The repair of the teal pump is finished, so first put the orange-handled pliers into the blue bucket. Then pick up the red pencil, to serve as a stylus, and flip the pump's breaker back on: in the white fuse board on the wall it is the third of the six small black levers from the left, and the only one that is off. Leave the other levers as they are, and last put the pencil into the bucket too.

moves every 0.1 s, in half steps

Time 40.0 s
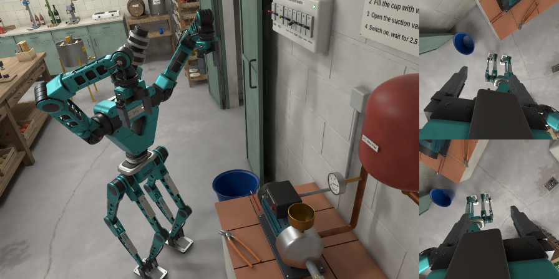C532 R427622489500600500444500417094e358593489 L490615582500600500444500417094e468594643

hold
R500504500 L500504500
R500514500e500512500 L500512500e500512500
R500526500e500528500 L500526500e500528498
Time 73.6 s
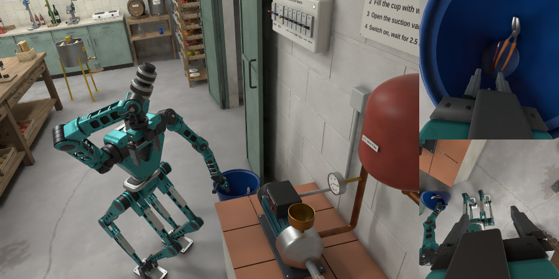C532 R427661489500600500444500417094e358632489 L493875678524590536571509430035e460755649

L504490501
L509470502
L515442505
L520418508e567408560
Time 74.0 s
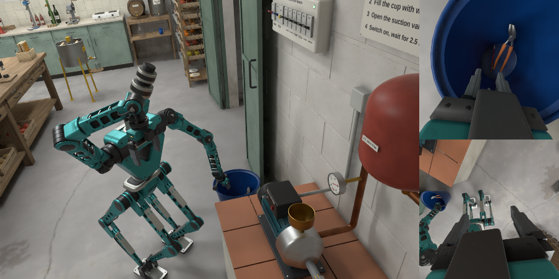C532 R427661489500600500444500417094e358632489 L496866679524590536570509430035e468746656

L524404507
L522400510
L522402510
L524404509
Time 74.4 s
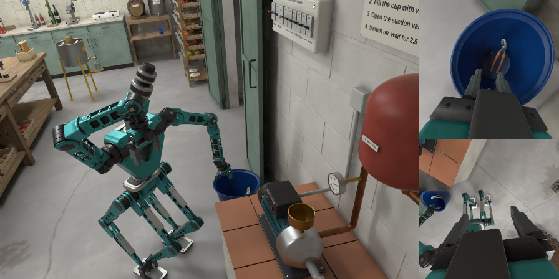C532 R427661489500600500444500417094e358632489 L500846680525590536571509430035e477724670

L520420508
L514442507
L509466504
hold
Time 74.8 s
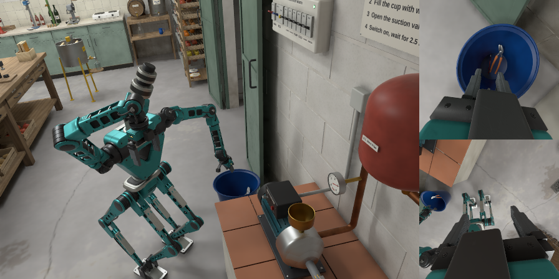C532 R427661489500600500444500417094e358632489 L504832681524590536571509430035e476713677

hold
hold
hold
hold
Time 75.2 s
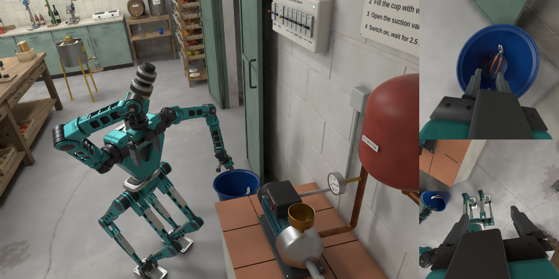C532 R427661489500600500444500417094e358632489 L504832681524590536571509430035e476712677

hold
hold
hold
hold
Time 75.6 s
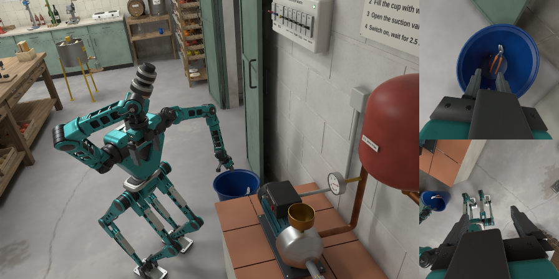C532 R427661489500600500444500417094e358632489 L504833681524590536571509430035e476713677

done
